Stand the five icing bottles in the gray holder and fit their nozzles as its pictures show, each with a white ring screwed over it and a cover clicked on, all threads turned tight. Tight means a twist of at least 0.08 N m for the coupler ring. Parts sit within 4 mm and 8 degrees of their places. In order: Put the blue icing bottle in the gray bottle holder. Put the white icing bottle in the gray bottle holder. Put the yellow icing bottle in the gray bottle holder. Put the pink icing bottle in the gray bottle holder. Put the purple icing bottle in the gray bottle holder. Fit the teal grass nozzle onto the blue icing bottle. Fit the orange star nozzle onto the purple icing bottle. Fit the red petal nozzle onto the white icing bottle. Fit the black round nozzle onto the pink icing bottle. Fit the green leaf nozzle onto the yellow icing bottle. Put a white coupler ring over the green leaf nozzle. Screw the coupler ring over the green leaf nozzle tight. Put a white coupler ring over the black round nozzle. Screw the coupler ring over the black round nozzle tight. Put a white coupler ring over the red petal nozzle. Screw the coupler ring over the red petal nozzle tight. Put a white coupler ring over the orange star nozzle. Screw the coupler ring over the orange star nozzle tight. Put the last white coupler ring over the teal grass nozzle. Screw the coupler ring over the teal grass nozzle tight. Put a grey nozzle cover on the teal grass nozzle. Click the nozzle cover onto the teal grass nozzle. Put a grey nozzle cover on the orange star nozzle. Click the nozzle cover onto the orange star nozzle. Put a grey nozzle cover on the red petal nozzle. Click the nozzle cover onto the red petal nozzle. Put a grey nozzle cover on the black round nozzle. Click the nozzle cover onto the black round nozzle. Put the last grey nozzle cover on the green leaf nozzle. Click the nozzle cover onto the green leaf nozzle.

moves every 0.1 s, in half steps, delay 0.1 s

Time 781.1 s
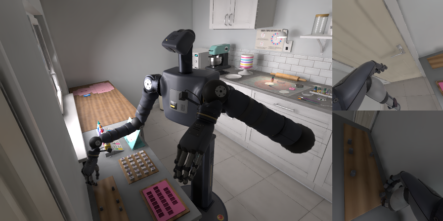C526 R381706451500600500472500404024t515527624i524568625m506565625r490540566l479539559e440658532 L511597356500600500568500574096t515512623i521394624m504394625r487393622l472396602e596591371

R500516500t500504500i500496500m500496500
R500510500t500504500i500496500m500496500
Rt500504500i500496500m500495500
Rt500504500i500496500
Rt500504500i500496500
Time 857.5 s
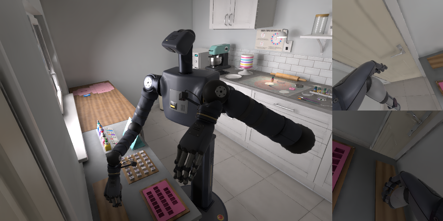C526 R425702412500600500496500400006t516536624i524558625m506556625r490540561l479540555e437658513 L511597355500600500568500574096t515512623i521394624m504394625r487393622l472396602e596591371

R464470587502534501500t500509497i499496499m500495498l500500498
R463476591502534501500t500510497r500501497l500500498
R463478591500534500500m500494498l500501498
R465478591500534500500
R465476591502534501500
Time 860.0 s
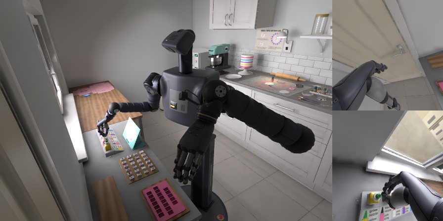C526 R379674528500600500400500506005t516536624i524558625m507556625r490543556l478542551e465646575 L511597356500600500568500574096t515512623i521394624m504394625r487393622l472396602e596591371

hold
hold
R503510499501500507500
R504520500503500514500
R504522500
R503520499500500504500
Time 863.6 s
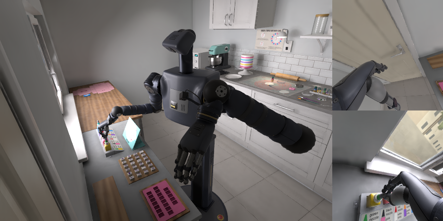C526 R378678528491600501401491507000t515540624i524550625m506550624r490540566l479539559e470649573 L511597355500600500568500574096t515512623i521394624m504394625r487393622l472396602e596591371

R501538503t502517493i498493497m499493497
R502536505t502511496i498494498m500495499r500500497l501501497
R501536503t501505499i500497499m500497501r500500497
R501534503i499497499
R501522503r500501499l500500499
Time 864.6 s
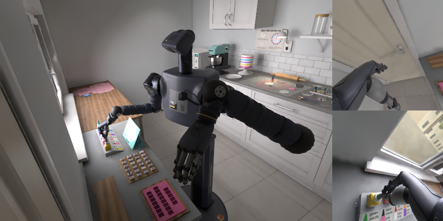C526 R378678528493600501400493507000t515541624i523549625m506548625r490541561l479540555e469648574 L511597356500600500568500574096t515512623i521394624m504394625r487393622l472396602e596591371

Rt501512496i498495498m500496498r500501498l500501499
Rt501513495i498494497m499495497l500501498
hold
R502502501t501507497i499498499m500500499r499500501l501499501
R504502500t501496499i501507500m501508500l500500503
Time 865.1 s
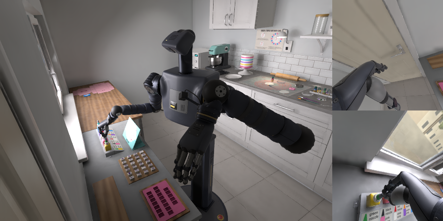C526 R378677528493600501401493507000t515543624i523549625m505549624r490542559l479541553e469648574 L511597355500600500568500574096t515512623i521394624m504394625r487393622l472396602e596591371

R504502500t500488501i501512501m501513501r500498507l500500504
R502504501t500488501i501512500m500512501l500499503
R500506500i500508500l500499502
R500510500r500500502l500500502
R500516500l500500502
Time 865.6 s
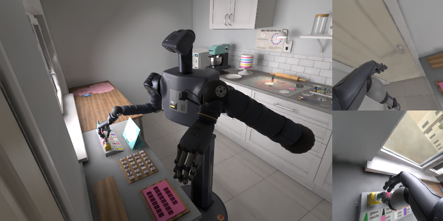C526 R379679528493600501401493507016t515531624i524562625m506563625r490540566l478540557e470648574 L511597356500600500568500574096t515512623i521394624m504394625r487393622l472396602e596591371

R500520500t500499500
R500514500
Rl501499501
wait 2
Rt500505500i500496500m500495500
R500500500500502500500
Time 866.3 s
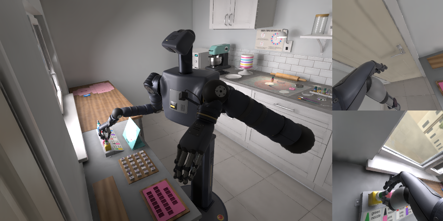C526 R379682528493600501401493507018t515530624i524563625m506563625r490540566l479539560e471649574 L511597356500600500568500574096t515512623i521394624m504394625r487393622l472396602e596591371

Ri500496500m500495500
Rt500504500i500496500m500497500
R500498500500498500500t500503499i500498500m500498499r500500499l500500499
R500496500t501507498i499497499m500497498r500500497l500500498
R500490500t501511496i499496498m500495497l501500497
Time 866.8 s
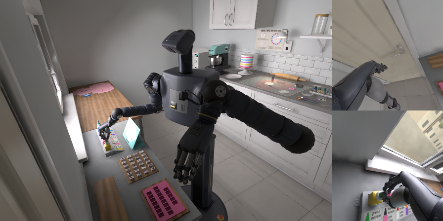C526 R379682528493600501401493507008t515535625i524558626m506558626r490540566l479539560e471649573 L511597356500600500568500574096t515512623i521394624m504394625r487393622l472396602e596591371

R500486500t501510497r500500497
R500490500t501510497i499495498m500495498r500500497l501500497
Rr500500497
R500496500i499494498r500500497l500500498
Rm500497499r500500497l500500498
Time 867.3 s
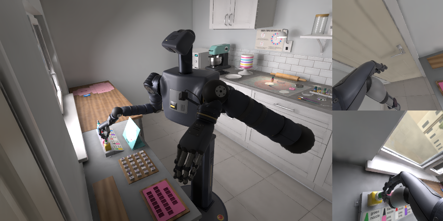C526 R379680528493600501401493507004t515538624i524558625m506556624r490540562l479539556e471649574 L511597356500600500568500574096t515512623i521394624m504394625r487393622l472396602e596591371

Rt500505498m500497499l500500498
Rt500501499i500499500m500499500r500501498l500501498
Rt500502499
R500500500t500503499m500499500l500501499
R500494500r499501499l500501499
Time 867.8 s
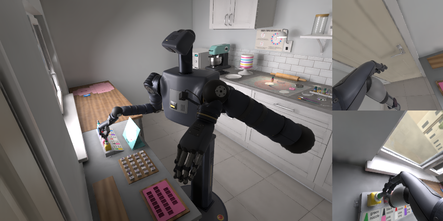C526 R379679528493600501401493507000t516543622i523554624m506553623r491540558l479540553e470649574 L511597356500600500568500574096t515512623i521394624m504394625r487393622l472396602e596591371

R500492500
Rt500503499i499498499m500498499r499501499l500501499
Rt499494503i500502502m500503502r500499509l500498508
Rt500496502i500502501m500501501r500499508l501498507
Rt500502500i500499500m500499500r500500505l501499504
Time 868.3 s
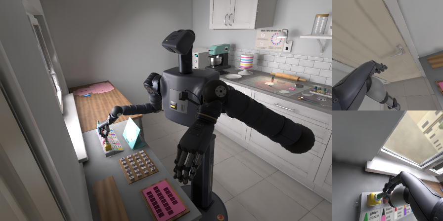C526 R379678528493600501401493507000t515541623i523555625m506554624r490540562l478539556e470648574 L511597356500600500568500574096t515512623i521394624m504394625r487393622l472396602e596591371

Rt500490501i500508500m500509501r500500502l500500502
R500498500
Rm500509501
R500500500
R502504501t500499500
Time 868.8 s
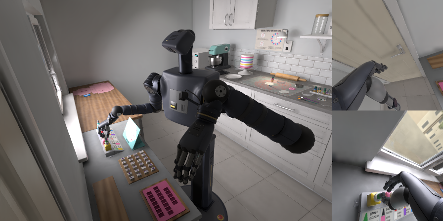C526 R379678528493600501401493507017t515531625i523563625m506563625r490540566l478539559e470648574 L511597356500600500568500574096t515512623i521394624m504394625r487393622l472396602e596591371

R502508501
R500514500
R500518500
R500516500
hold
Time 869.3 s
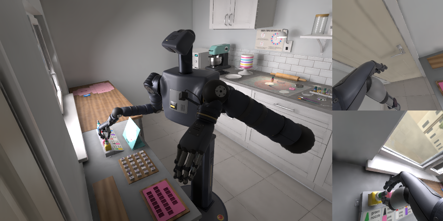C526 R379681528493600501401493507018t515530624i523563625m506563625r490540566l478539559e471649574 L511597356500600500568500574096t515512623i521394624m504394625r487393622l472396602e596591371

R500502500
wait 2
Rt500506500i500495500m500495500
R500500500498502499500
Ri500495500m500495500
R499500502500500500500i500499500m500499500
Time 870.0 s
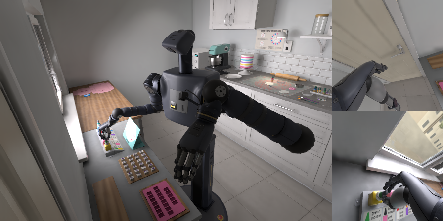C526 R379682528493600500401493508011t515534625i523560625m506560626r490540566l478539559e472649573 L511597356500600500568500574096t515512623i521394624m504394625r487393622l472396602e596591371

Rt500506498i500498499m500497498r500501499l501500499
Rt501510496i499496498m500495497r500500497l501500497
R500498500t501511496i499495498
R500494500m499495498r500500497
R500488500r500500497l501501497
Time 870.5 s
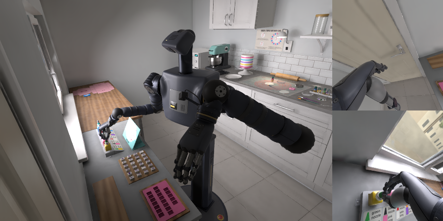C526 R379682528493600500401493508006t515537624i523558625m507558625r490540564l479539558e472649573 L511597356500600500568500574096t515512623i521394624m504394625r487393622l472396602e596591371

R500486500
R500490500r500500497
Rr500501497l500500498
hold
R501498498
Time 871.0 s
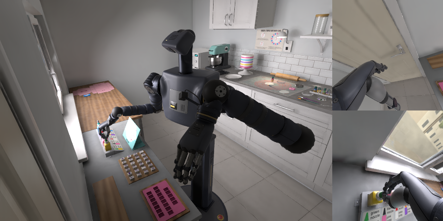C526 R379680528493600500401493508006t515537624i523558625m506558625r490540559l479540554e471649574 L511597356500600500568500574096t515512623i521394624m504394625r487393622l472396602e596591371

R501500498t500507498m500497499r500500499l500501499
R500506500t500502500i500499500m500499500l500501500
R500512500t500499500i500501500m500501500r500500501l500500501
R500510500t500498500i500502500m500502500r500500501
R500502500t500497500i500504500m500503500
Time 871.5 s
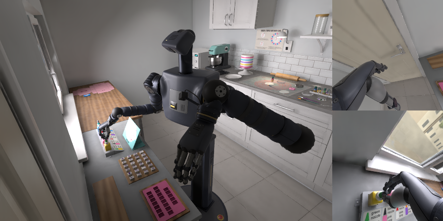C526 R379681528493600500401493508008t515536624i523559625m506558625r490541558l479540553e471649573 L511597356500600500568500574096t515512623i521394624m504394625r487393622l472396602e596591371

R500484500501498498500t500496500i500505500m500504500
R502466501t500487500i500512500m500512500r500500502l500500502
R507444505500500496500t500480500i500519500m500520500r500500504l500500503e478482516
R514426508499500493500t500477500i500521500m500521500l500500503
R518418510499500493500m500515500r500500504l500500503
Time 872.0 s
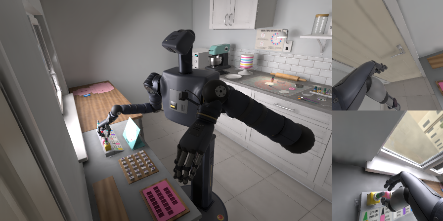C526 R380674529495600500400495507032t515524624i523572625m506571625r490540561l478540555e469647575 L511597356500600500568500574096t515512623i521394624m504394625r487393622l472396602e596591371

R519422511501500494500r500500502
R518440510500500496500r500500502l500500502
R512462507500500496500r500500502
R505484504
R500496500l501499501
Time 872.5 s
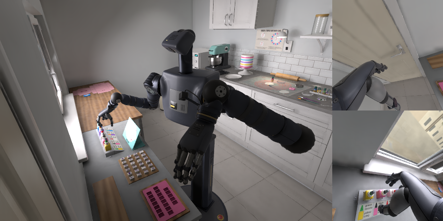C526 R384657531500600500400500507063t515508624i523586625m506586625r490540565l478540559e463643578 L511597356500600500568500574096t515512623i521394624m504394625r487393622l472396602e596591371

R500500500
hold
hold
hold
hold
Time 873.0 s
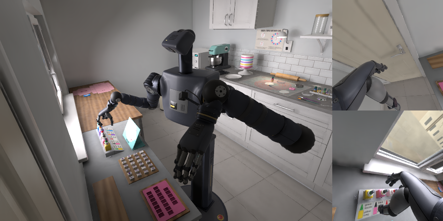C526 R384656531500600500400500507063t515508624i523586625m506586625r490540566l479539560e463643578 L511597356500600500568500574096t515512623i521394624m504394625r487393622l472396602e596591371

hold
hold
hold
hold
hold
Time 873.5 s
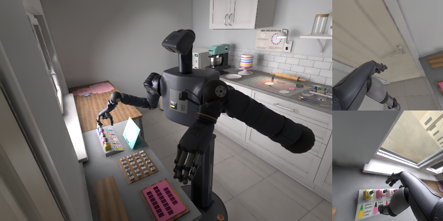C526 R384656531500600500400500507063t515508624i523586625m506586625r490540566l479539560e463643578 L511597356500600500568500574096t515512623i521394624m504394625r487393622l472396602e596591371

done
